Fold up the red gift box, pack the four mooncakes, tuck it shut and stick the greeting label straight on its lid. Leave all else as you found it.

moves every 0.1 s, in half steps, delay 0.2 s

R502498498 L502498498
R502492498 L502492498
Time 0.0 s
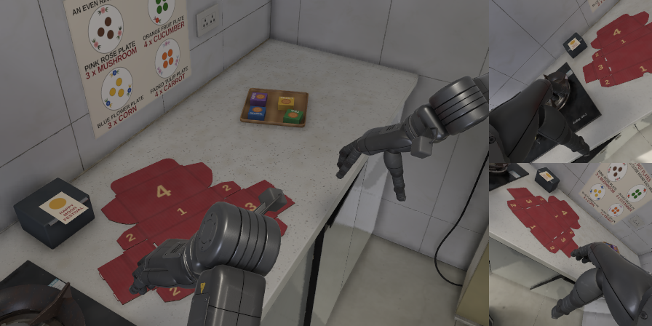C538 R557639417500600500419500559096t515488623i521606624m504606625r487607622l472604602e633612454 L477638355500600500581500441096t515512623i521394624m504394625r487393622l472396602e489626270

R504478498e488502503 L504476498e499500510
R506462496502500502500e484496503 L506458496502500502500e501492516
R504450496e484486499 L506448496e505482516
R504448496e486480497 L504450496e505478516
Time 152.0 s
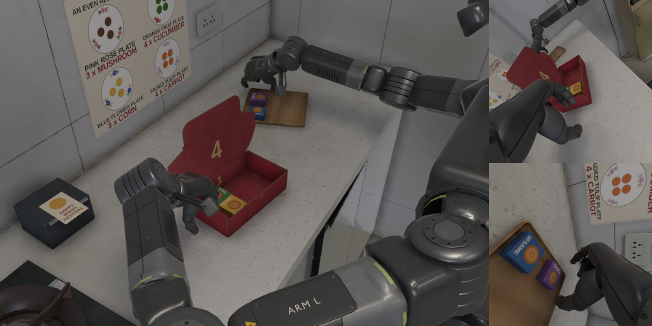C538 R512675575512581558402500520046t515505624i515588625m507544574r490540566l479539559e599641508 L478661417506599512457514411039t515481624i524426625m506426625r490460566l479461560e484618317

hold
R502514500500498500500t500503500i500496500
R502532500t500506500i500494500
R502540498500498500500i500494500
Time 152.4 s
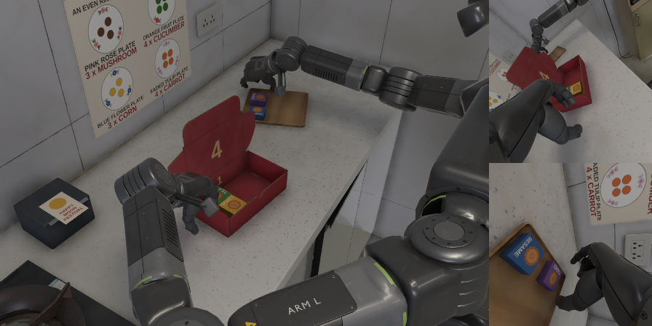C538 R511676575511581558402500520045t515505624i515587625m507544574r490540566l479539559e598641507 L478661417506599512457514411039t515481624i524426625m506426625r490460566l479461560e484618317

R502532498t500505500i500494500
R504526500t500504500i500495500
R502518500t500504500i500495500
Rt500504500i500495500
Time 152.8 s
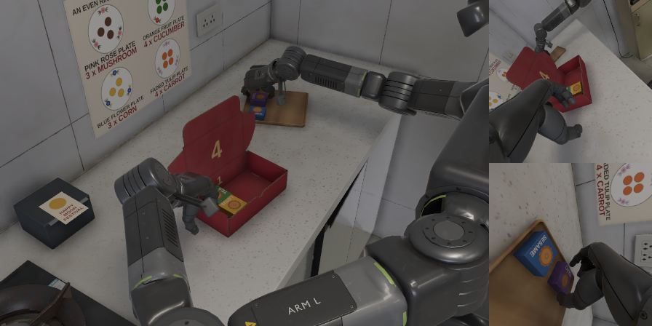C538 R512683575511581558402500519036t515511624i515580625m507544574r490540566l479539559e598643506 L478661417506599512457514411039t515481624i524426625m506426625r490460566l479461560e484618317

Rt500504500i500495500
R502498498t501499500i501500500
Rt501504500i501496500
Rt501508499i501492499m500500497r500500498l500500498
Rt501512499i501489499r500500497
Ri501490498m500500497r500500497l501500497
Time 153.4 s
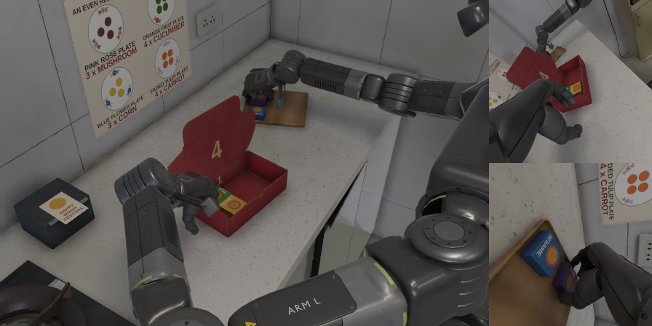C538 R512685575511581558402500519030t515514624i515575625m507544574r490540566l479539559e598644506 L478661417506599512457514411039t515481624i524426625m506426625r490460566l479461560e484618317

Rt501513499i501488498m500500497r500500497
Rm500500497r500500497l501501498
Rm500500497r500500497l500500498
Rm500500497r500500497l500500498
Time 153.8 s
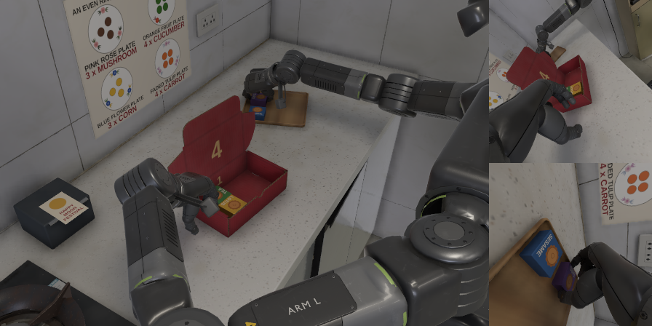C538 R512685575511581558402500519029t515516624i515574625m507544570r490540562l479540556e598644506 L478661417506599512457514411039t515481624i524426625m506426625r490460566l479461560e484618317

hold
Rm500500497r500501497l500501498
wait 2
Rm500501498r500501499l500501498
R502496500
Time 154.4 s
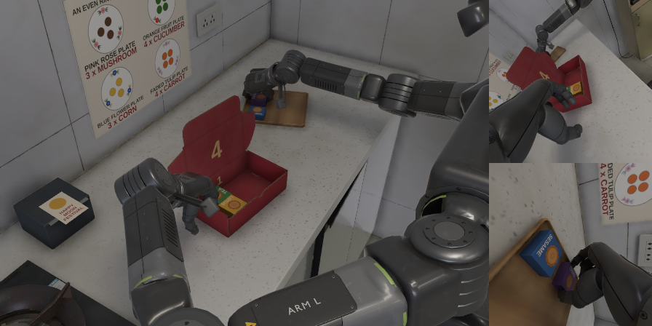C538 R512685575511581558402500519029t515516625i515575625m507544564r490541557l478541552e598644506 L478661417506599512457514411039t515481624i524426625m506426625r490460566l479461560e484618317

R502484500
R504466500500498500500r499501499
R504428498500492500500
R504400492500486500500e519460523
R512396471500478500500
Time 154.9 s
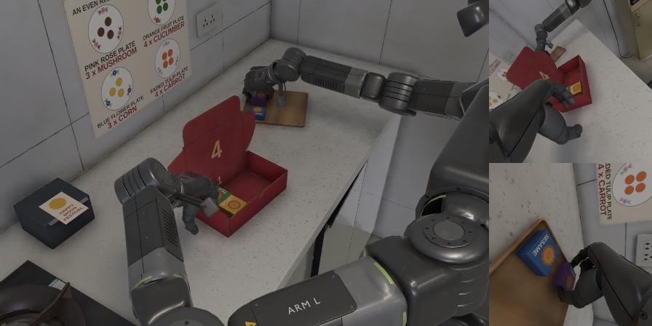C538 R512681575511581558402500518029t515516625i515575625m507545563r490542556l478542551e599642507 L478661417506599512457514411039t515481624i524426625m506426625r490460566l479461560e484618317

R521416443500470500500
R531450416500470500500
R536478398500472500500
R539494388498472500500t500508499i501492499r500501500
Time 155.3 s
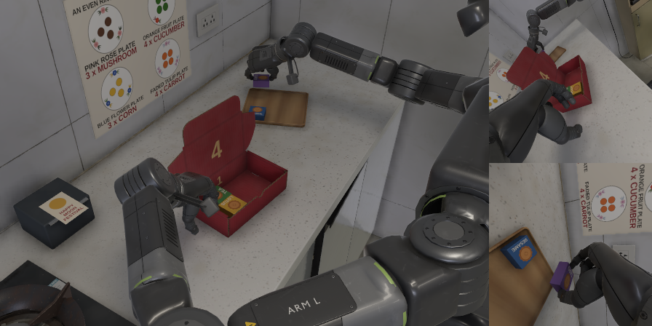C538 R514662567500580559400500500023t515520624i515570625m507545563r490542556l478542551e611638512 L478661417506599512457514411039t515481624i524426625m506426625r490460566l479461560e484618317

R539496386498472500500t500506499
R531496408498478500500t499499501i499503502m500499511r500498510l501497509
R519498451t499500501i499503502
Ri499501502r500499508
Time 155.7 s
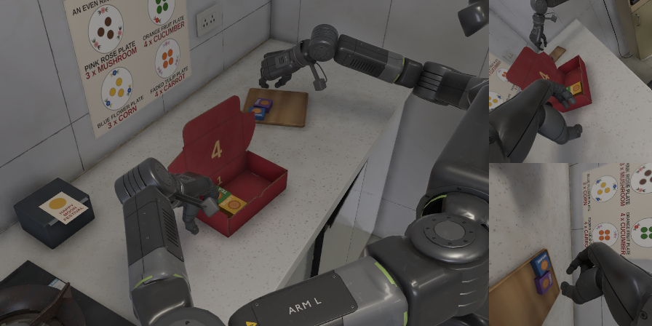C538 R521660545489580559402500481006t516531623i517559623m507545563r490542556l478541551e625640513 L478661417506599512457514411039t515481624i524426625m506426625r490460566l479461560e484618317

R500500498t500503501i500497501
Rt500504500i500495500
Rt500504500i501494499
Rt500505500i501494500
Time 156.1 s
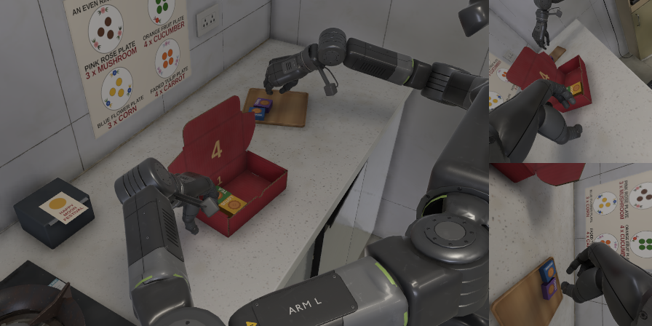C538 R522661541487581558402500478007t515531624i515562626m507544574r490540566l479539560e626640513 L478661417506599512457514411039t515481624i524426625m506426625r490460566l479461560e484618317

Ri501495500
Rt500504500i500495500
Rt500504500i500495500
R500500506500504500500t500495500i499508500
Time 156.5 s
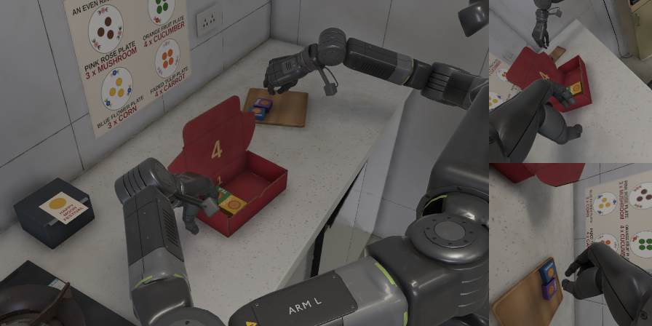C538 R522660541487581558402500479000t515536624i517554626m507544574r490540566l479539560e626640513 L478661417506599512457514411039t515481624i524426625m506426625r490460566l479461560e484618317

R495504516500512500500t500488500i499515500
R490506525500518500500t500483500i499522501
R490508529500520500500t500482500i499519500
R490508529500520500500t500482500i500517499
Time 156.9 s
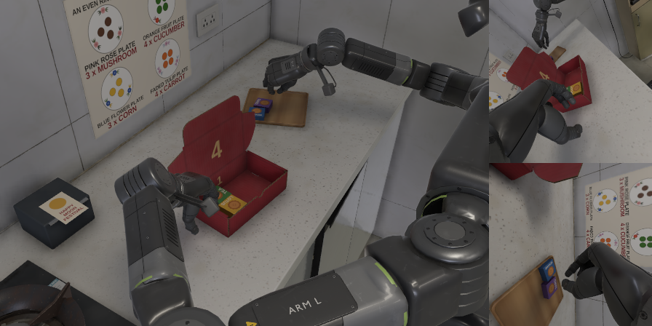C538 R522661543490581558401500484008t515530624i516563626m507544574r490540566l479539560e623641512 L478661417506599512457514411039t515481624i524426625m506426625r490460566l479461560e484618317

R492508528502518500500t500483500i500515499
R490506527502518500500t500489500
R490506529500520500500
R490506529500520500500
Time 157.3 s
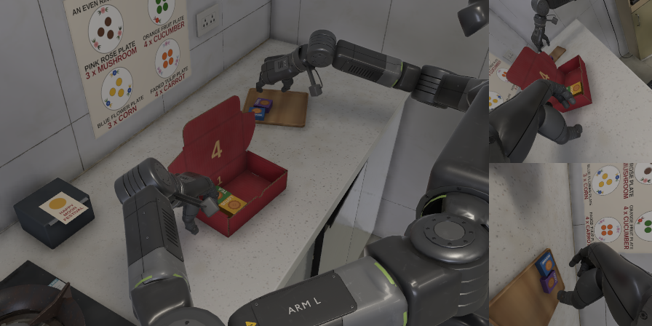C538 R520663550499581559400500498041t515509625i515585626m507544574r490540566l479539560e618642511 L478661417506599512457514411039t515481624i524426625m506426625r490460566l479461560e484618317

R492508530500520500500
R490508529502518500500
R490506529502518500500
R490508529500518500500
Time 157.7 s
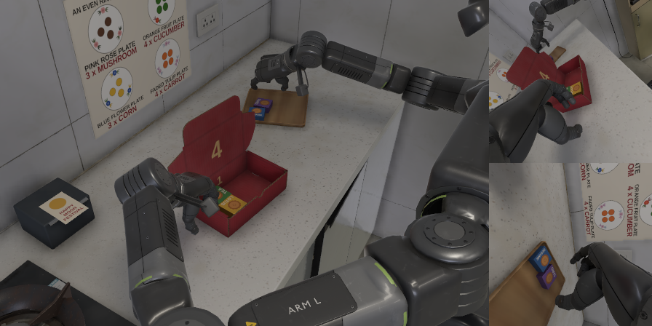C538 R518665556507581558401500512046t515505625i515588626m507544574r490540566l479539560e612642510 L478661417506599512457514411039t515481624i524426625m506426625r490460566l479461560e484618317

R492510528500518500500
R492512526502518500500
R493516520502514502500
R495520516500510502500
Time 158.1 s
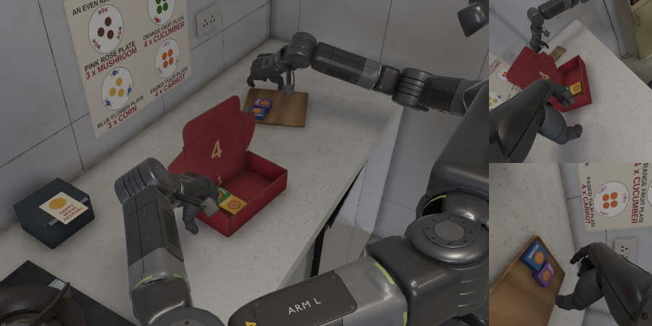C538 R516668562515581557403501525046t515505625i515588626m507544574r490540566l479539560e605642509 L478661417506599512457514411039t515481624i524426625m506426625r490460566l479461560e484618317

R499524510500506500500
R500524504
R500526500
R502520498
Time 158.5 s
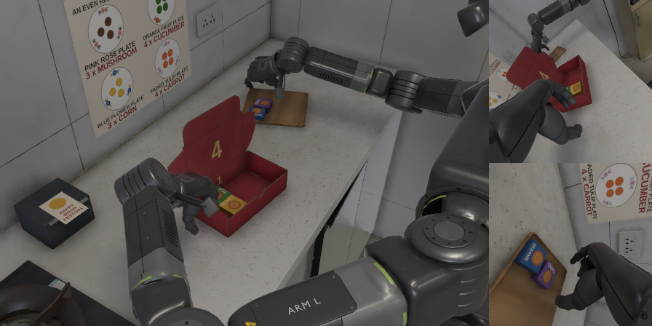C538 R515672565518581556405500531046t515505625i515588626m507544574r490541566l479539560e602643508 L478661417506599512457514411039t515481624i524426625m506426625r490460566l479461560e484618317

hold
hold
hold
hold
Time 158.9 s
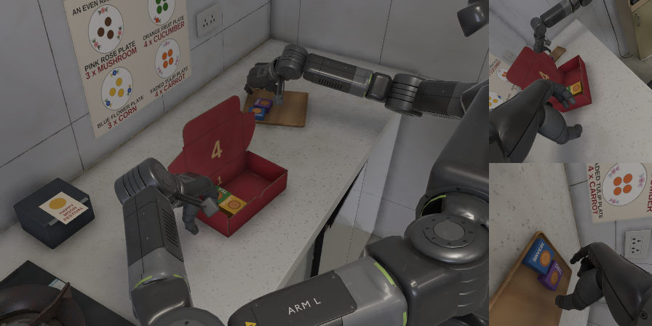C538 R515676565519581556405500531046t515505625i515588626m507544574r490540566l479539560e603645507 L478661417506599512457514411039t515481624i524426625m506426625r490460566l479461560e484618317

R500516500t500502500i500498500
R500532500t500504500i500496500
R500540498i500496500
R502534498t500504500i500496500
R502526498t500503500i500496500
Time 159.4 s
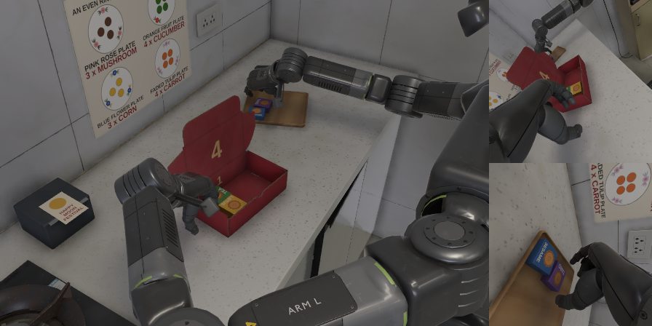C538 R515680566519581556405500531042t515508625i515585626m507544574r490540566l479539560e602647506 L478661417506599512457514411039t515481624i524426625m506426625r490460566l479461560e484618317

R502518498t500503500i500495500
Rt500503500i500495500
Rt500503500i500495500
Rt500503500i500495500
